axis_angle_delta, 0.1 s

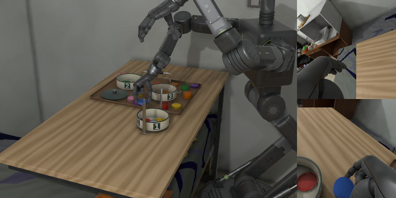R 556 -68 77, -1 31 -95, 100 3 -1, 28, tips 16 16 124, 15 73 125, 6 44 63, -10 42 57, -22 41 51. L 525 319 493, 0 0 -100, -100 0 0, 96, tips 15 12 123, 21 -106 124, 4 -106 125, -13 -107 122, -28 -104 102. Base. Camera 672 1602 832, -8 -91 -41, -100 9 1

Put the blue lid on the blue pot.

right position: 1.3 5.0 0.9; rotation: -0.10 -0.24 -0.97 2.6; gripper: 1.3; thumb: 0.1 1.8 -0.3; index: 0.2 -1.7 -0.3; middle: 0.0 0.1 -0.1; ring: 0.0 0.0 0.0; little: 0.0 0.0 0.0
left position: 0.0 0.0 0.0; rotation: -0.94 -0.32 -0.13 0.1
base: 0.0 0.0 0.0
